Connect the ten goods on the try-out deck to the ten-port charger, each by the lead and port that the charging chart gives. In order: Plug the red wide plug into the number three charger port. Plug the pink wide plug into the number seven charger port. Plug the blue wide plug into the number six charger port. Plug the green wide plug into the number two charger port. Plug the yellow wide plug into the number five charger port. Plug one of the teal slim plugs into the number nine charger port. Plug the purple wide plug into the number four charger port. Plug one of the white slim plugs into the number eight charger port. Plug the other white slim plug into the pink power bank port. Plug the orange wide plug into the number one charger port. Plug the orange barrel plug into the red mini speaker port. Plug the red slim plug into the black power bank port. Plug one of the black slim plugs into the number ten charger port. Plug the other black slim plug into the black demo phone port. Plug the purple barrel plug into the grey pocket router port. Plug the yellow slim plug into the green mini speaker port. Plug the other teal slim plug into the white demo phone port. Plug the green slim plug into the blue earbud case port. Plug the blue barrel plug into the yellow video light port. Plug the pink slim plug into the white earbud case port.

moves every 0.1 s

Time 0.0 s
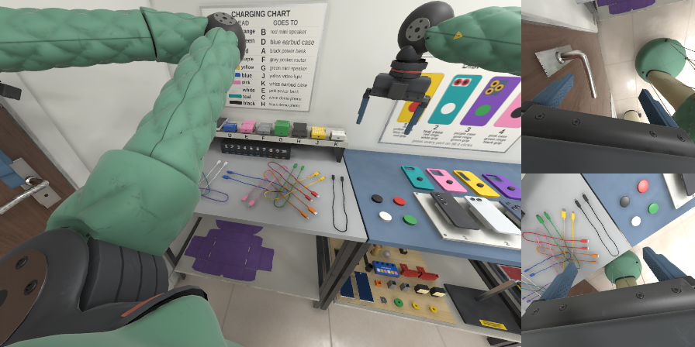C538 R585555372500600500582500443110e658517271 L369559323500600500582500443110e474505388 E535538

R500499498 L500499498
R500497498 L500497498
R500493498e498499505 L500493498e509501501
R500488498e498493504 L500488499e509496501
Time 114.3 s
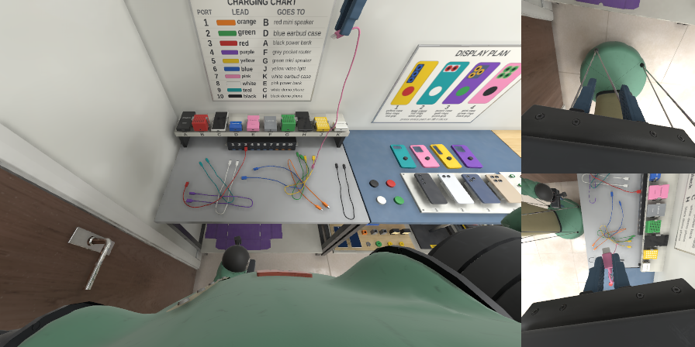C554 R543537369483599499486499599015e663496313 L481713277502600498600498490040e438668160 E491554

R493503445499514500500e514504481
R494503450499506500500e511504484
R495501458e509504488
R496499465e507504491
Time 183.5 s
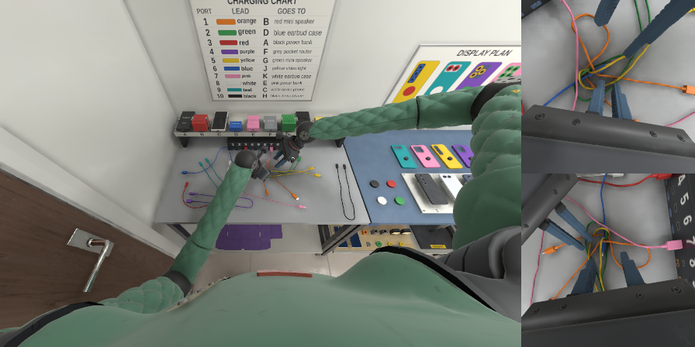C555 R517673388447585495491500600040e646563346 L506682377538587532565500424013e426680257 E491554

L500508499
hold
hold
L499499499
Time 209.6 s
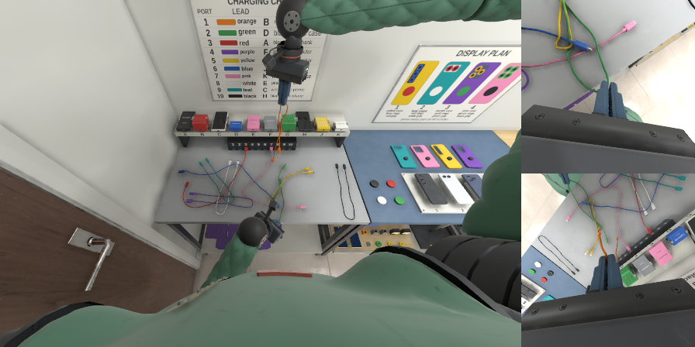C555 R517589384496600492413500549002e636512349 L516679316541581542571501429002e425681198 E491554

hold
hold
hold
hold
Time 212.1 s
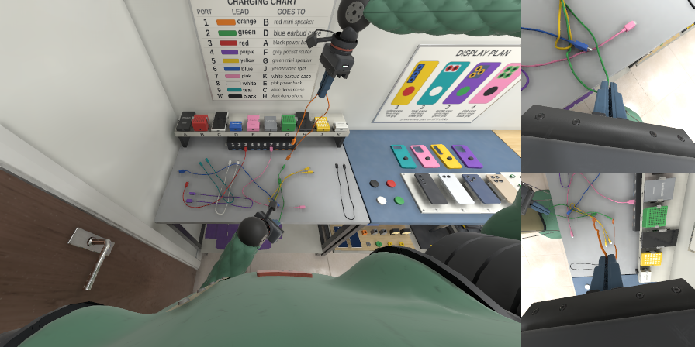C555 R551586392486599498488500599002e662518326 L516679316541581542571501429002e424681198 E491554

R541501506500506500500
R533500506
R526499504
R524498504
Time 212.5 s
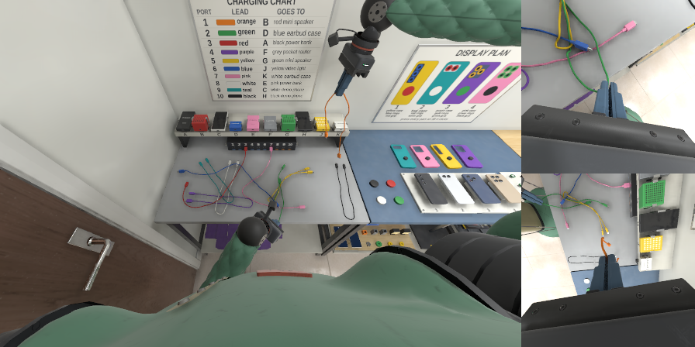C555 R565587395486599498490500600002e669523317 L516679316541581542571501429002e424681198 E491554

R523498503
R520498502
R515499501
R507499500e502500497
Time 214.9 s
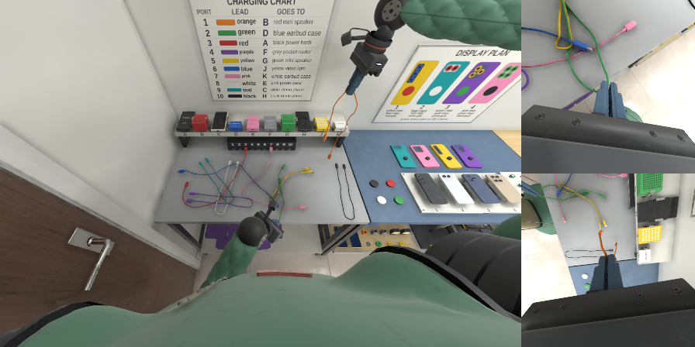C555 R573587396486599498491500600002e673526312 L516679316541581542571501429002e424681198 E491554

hold
hold
hold
hold
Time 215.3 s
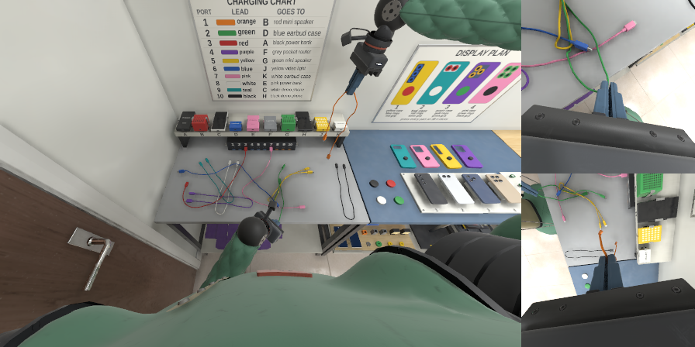C555 R573587396486599498491500600002e673526312 L516679316541581542571501429002e424681198 E491554

hold
hold
hold
hold
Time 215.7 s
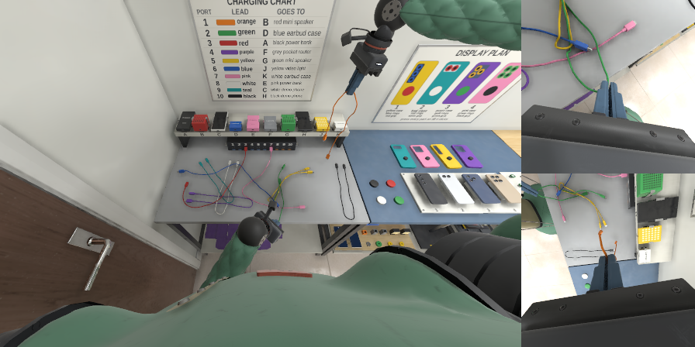C555 R573587396486599498491500600002e673526312 L516679316541581542571501429002e424681198 E491554

hold
hold
hold
hold
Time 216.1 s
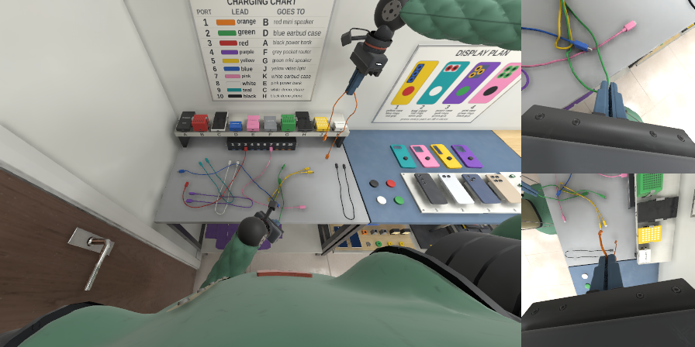C555 R573587396486599498491500600002e673526312 L516679316541581542571501429002e424681198 E491554

hold
hold
hold
hold
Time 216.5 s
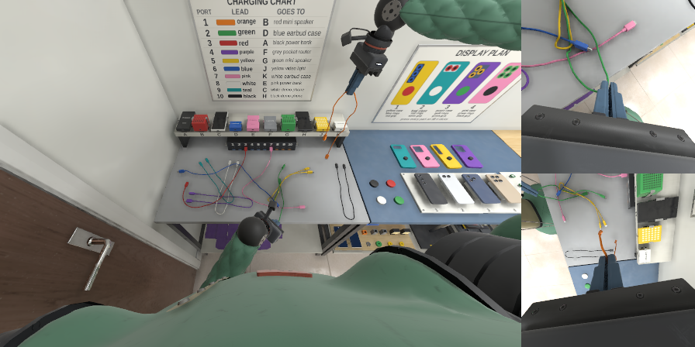C555 R573587396486599498491500600002e673526312 L516679316541581542571501429002e424681198 E491554

hold
hold
hold
R496514498
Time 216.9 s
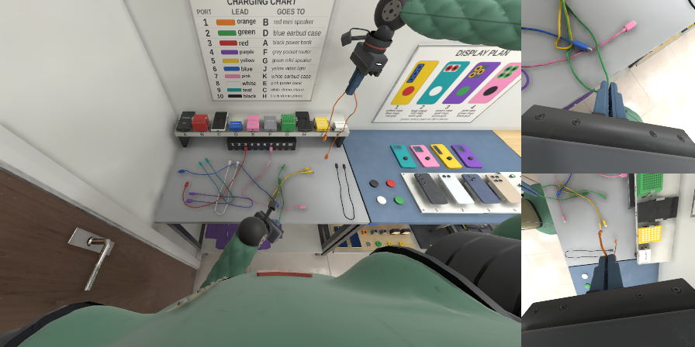C555 R573587396486599499491500600002e673526312 L516679316541581542571501429002e424681198 E491554

R493530496
R492540488e500509503
R494541479501501500500e503510497
R496539470
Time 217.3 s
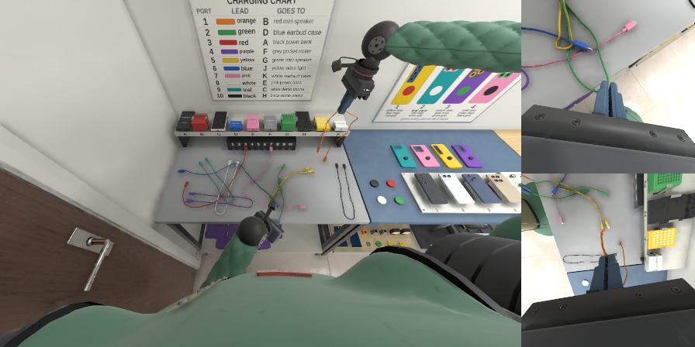C555 R571604390486599499492500600002e674529312 L516679316541581542571500429002e424681198 E491554

R498534465500501500500
R499534461500501500500
R500533462500501500500
R500534463500501500500
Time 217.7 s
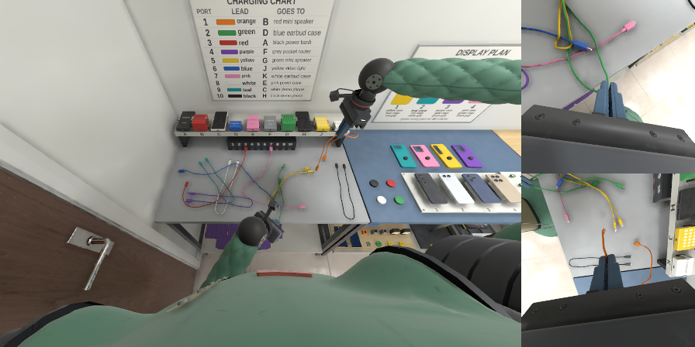C554 R571620375486599499493500600002e678537306 L516679316541581542571501429002e424681198 E491554

R500534464500501500500e508513486
R500534465500501500500e506511488
R500535464500501500500e506512488
R500536465500502500500
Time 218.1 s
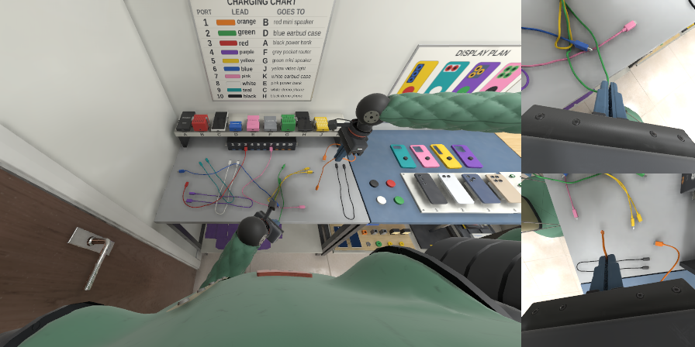C555 R572636360487599500495500600002e681543300 L516679316541581542571501429002e424681198 E491554

R501537465
R501536467500501500500
R501536467
R501538467500501500500
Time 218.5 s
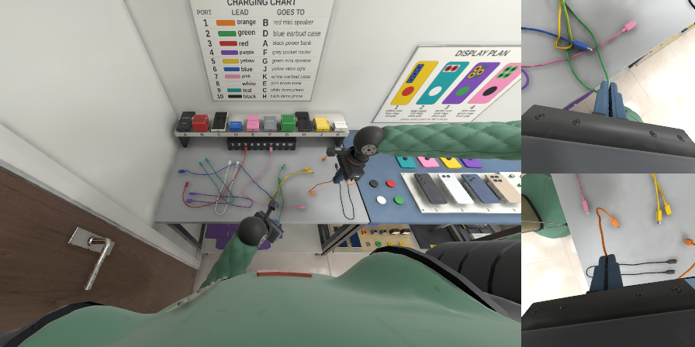C554 R572652347486599500497500600002e683548297 L515680317541581542571501429002e424681199 E491554

R501539469e500508501
R501540471500501500500
R500541475500501500500
R501543480500501500500
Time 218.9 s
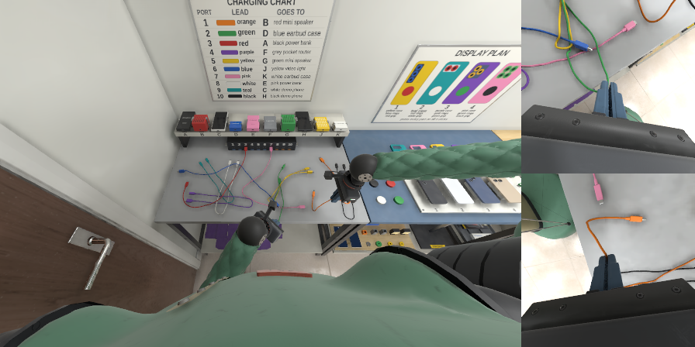C554 R573670336486599500498500600002e682552298 L515679317541581542571501429002e424681199 E491554

R501543483500501500500
R501535489
R501526493e495512509
R500513496
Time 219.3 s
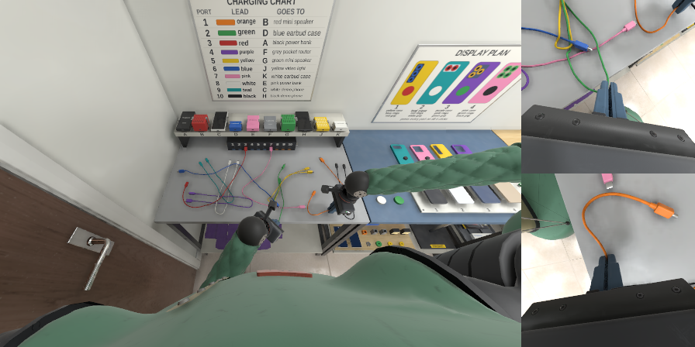C554 R574684332486599500499500600002e680557304 L516679317541581542571501429002e424681199 E491554

hold
R499498499
hold
hold
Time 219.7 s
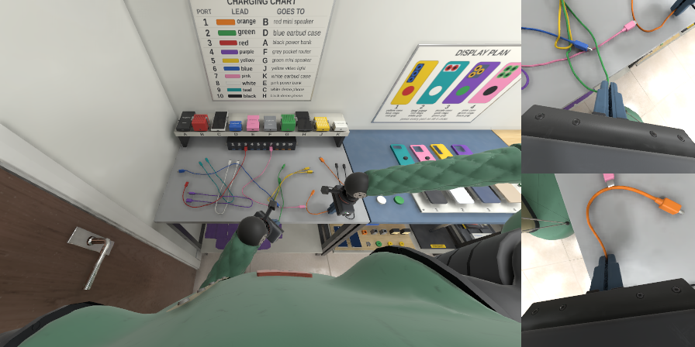C554 R574685332486599500499500600002e679557304 L516679317541581542571501429002e424681199 E491554

hold
hold
R499499500
hold
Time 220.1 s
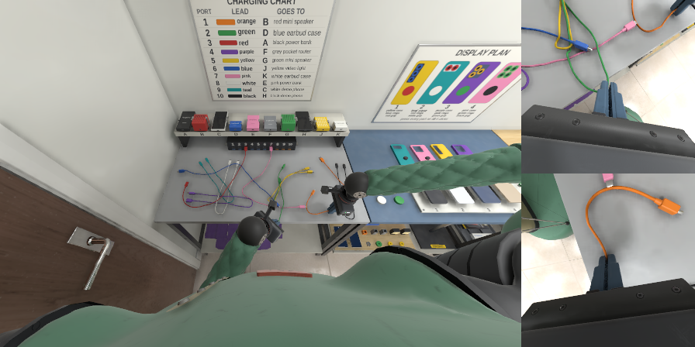C554 R574685332486599500499500600002e679557305 L516679317541581542571501429002e424681199 E491554

hold
hold
R500498499500501500522
hold
R499499499500500500500
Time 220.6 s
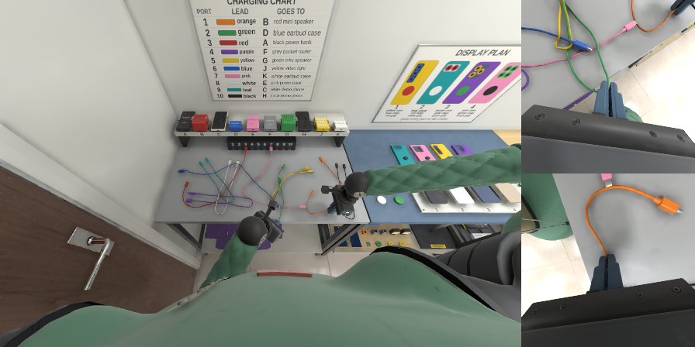C554 R574685332486599500500500600008e680557304 L516679317541581542571501429002e424681199 E491554

hold
hold
hold
R499495499
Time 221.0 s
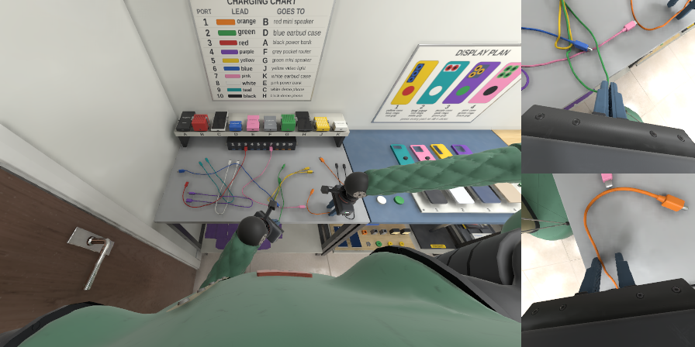C554 R574685332486599500499500600024e679557305 L516679317541581542571501429002e424681199 E491554

R499490499
R499482499e507501484
R499473499e512502474
R500462498e513502467
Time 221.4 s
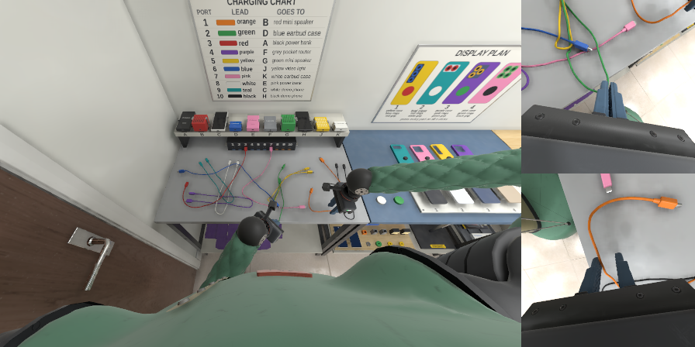C554 R574678332486599500499500600024e682558298 L516679317541581542571501429002e424681198 E491554

R500450498
R499455498
R498477499
L499499500
